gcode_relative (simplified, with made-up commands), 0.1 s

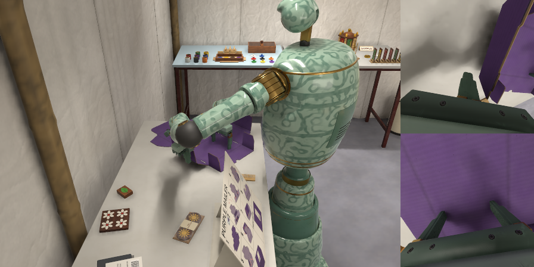R 423 23 15, 0 0 -100, 100 -5 0, 101. L 376 318 86, 0 -17 -99, -5 -98 17, 0. Base. Camera -538 1195 982, 59 -62 -51, -74 -68 -3

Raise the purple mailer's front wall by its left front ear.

T1 G91 G1 X0.0 Y0.0 Z0.0 A0.0 B0.0 C0.0 S101.1
T2 G91 G1 X-20.9 Y-6.4 Z-1.7 A0.7 B0.3 C0.0 S0.0
